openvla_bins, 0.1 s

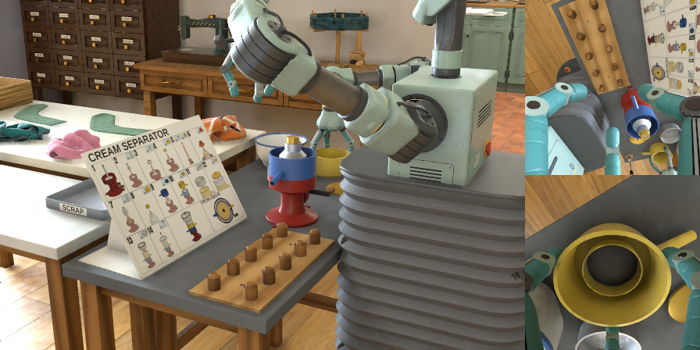R 216 -62 2169, 0 95 31, 9 31 -95, 120, tips 0 -69 147, 59 34 147, -58 33 147. L -19 -179 1466, 1 95 31, -96 -9 28, 67, tips 0 42 146, 36 -21 146, -36 -21 147. Base. Camera 675, 0 -95 -32

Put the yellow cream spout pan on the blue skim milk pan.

128 127 127 128 128 128 183 128 130 128 126 127 127 130 128 127 128 128 128 128 128 128 121 128 128 128 128 128 128 128 128 128 128 128 128
